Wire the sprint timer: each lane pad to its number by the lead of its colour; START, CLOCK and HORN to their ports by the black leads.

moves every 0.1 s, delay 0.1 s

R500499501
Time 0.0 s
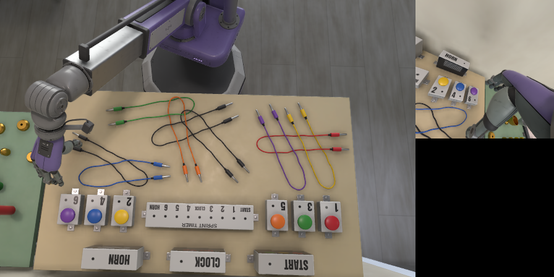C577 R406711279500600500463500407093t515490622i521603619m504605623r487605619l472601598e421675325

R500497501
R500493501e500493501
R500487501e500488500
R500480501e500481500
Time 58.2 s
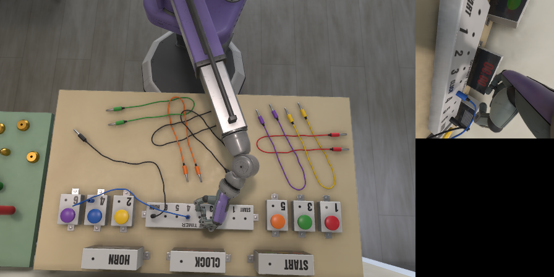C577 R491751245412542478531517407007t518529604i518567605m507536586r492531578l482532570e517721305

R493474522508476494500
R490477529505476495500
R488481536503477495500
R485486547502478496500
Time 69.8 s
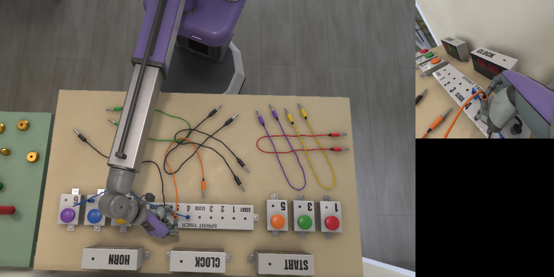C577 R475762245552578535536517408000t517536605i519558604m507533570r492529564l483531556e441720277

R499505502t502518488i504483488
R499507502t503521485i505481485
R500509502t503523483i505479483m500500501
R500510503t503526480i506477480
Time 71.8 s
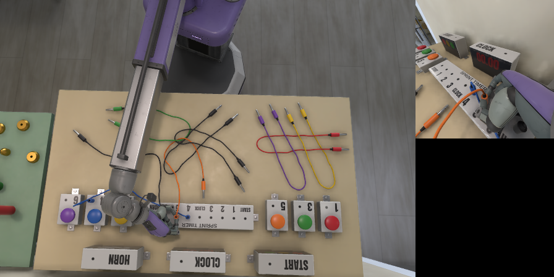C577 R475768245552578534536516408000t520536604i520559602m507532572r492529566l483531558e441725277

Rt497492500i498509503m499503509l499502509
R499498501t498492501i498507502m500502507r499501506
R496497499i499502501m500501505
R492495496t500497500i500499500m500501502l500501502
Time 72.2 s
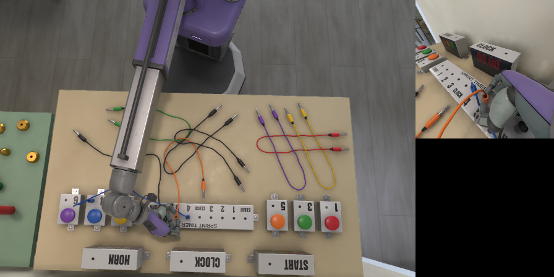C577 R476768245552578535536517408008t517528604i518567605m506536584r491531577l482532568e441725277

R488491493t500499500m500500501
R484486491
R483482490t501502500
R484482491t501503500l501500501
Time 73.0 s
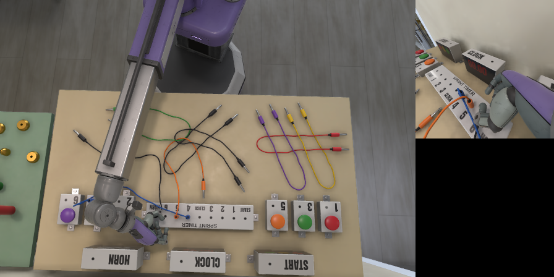C577 R467760239552578535536517408008t518529604i518567605m506536586r491531578l482532570e434718271

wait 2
R501491503499505501500
R503482505499510502500
R511474511499516504500
R521471516499521505500
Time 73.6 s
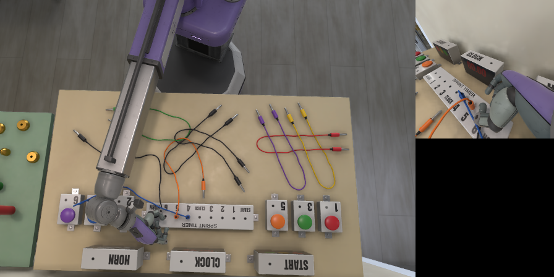C577 R468757240553579531530517406008t518529604i518567605m506536586r491531578l482532570e435715275

R535472524498525505500
R546476531498527506500
R553484536498527506500
R554490536498525505500
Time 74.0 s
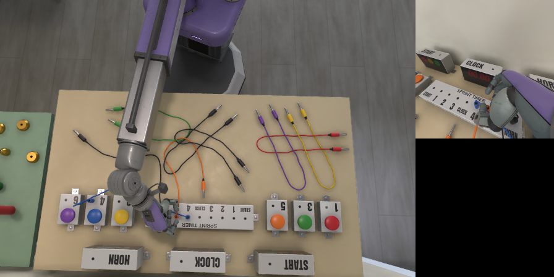C577 R480747247554583512498516401008t518529604i518567605m506536586r491531578l482532570e454705294

R552495534498523504500
R551497533498521504500
R548500531498520504500
R544502528499520504500
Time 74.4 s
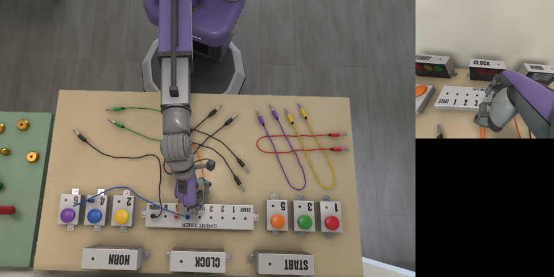C577 R501745261549587493465512407008t518529604i518567605m506536586r491531578l482532570e481703316

R541507526499520504500
R538514524499520504500
R532524521499520504500
R528532518499521504500
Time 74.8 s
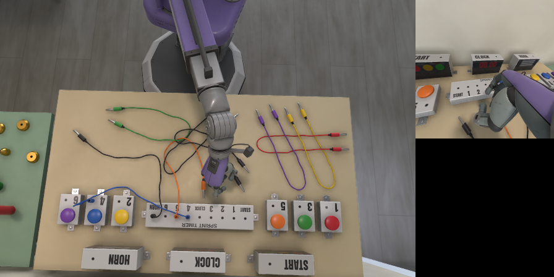C577 R518748271540589478440507420008t518529604i518567605m506536586r491531578l482532570e504706330

R520540514499521504500
R512543509499519503500
R505541504499515503500
R502535502499511502500
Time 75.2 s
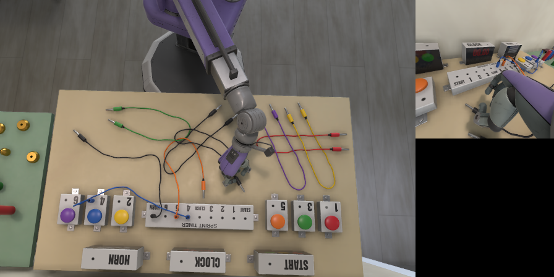C577 R526763276528590467420502439008t518529604i518567605m506536586r491531578l482532570e521718335

R500527501
R499519501500502500500
R499510500
hold
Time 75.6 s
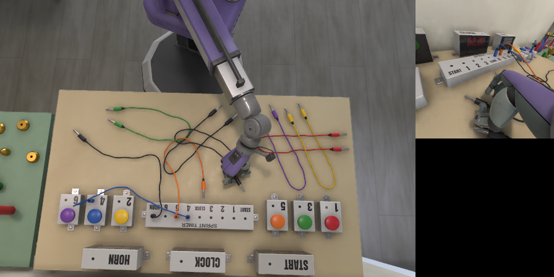C577 R527775276522591464415500448008t518529604i518567605m506536586r491531578l482532570e526729334

hold
R499499501
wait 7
R499500500
hold
hold
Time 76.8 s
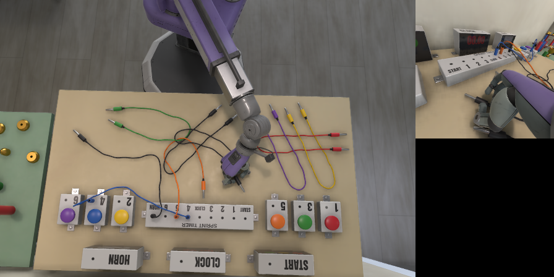C577 R526776276522591464415500448008t518529604i518567605m506536586r491531578l482532570e525730334

hold
R500502500
R500504499500501501500
R500507499
R499508500
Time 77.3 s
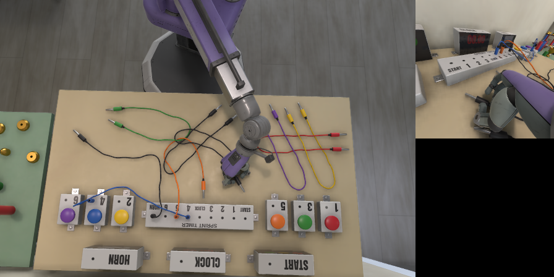C577 R526777276522591464415500448008t518529604i518567605m506536586r491531578l482532570e526731333

R499508501
R499505501
R499503500
hold
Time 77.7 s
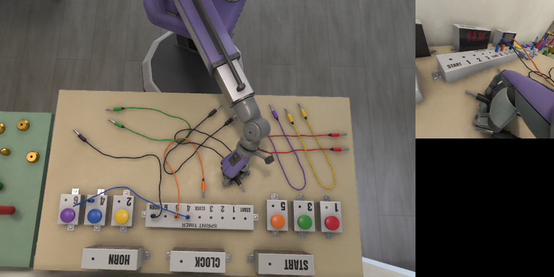C577 R526781276521591464414500448008t518529604i518567605m506536586r491531578l482532570e526733333

hold
R500499501
hold
hold
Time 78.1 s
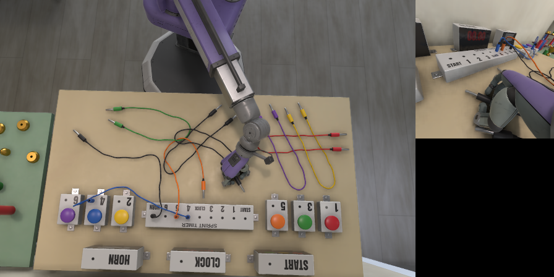C577 R526781275521591464414500448008t518529604i518567605m506536586r491531578l482532570e526734333

hold
R499500501i500498500
R499501501t500504500i501495499
R499501500
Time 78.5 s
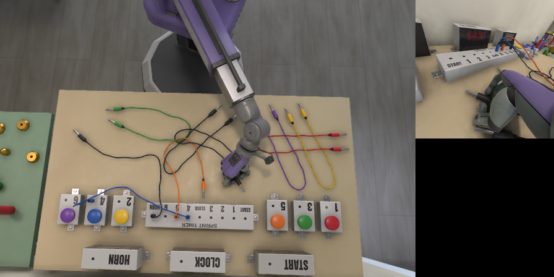C577 R526781275521591464414500448007t518529604i518566605m506536586r491531578l482532570e526734333

R499501500t500504500i501495499
Ri500495499
Rt499502500i500495499
Rt499499500i499500500
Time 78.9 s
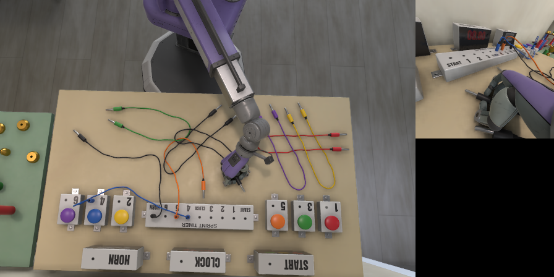C577 R526781276521591464414500448000t518533604i519560604m506536586r491531578l482532570e526734333

Rt500510495i502490494m500499498r500500497l501500499
Rt502521487i505481485m500498496r500499496l501499496
R500499501t503527481i506476478m500498496l502499496
R500497501m500498496r500499496l502499496
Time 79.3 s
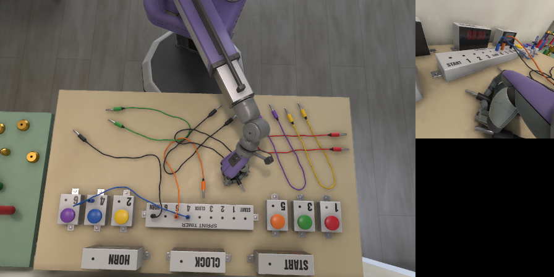C577 R526782275521591464414500448000t518534603i519557603m507535585r491531577l482532569e526734333

R500493500t503528480i506478481m500498496r500499496l502500496
R499487499t503524482i504481486m500499496r500499496l501499496
R499483497t503520485i503484490m500499496r500499496l501499496
R500479495t502516488i502488492m500499496r500499496l500499496
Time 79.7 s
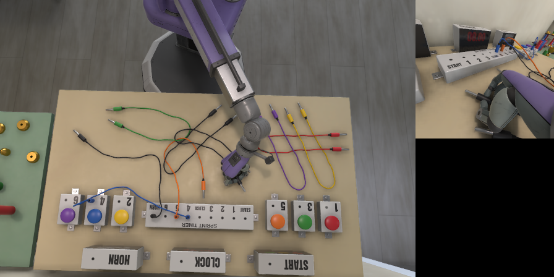C577 R526779275521591464414500448000t517535605i519556602m507533580r491530573l484531563e526732333

R501482495t502514489i502488493m500499496r500499496l500500496
Rm500499496r500499496
Rm500499496r500500496
Rm500500497r500500496l500501499
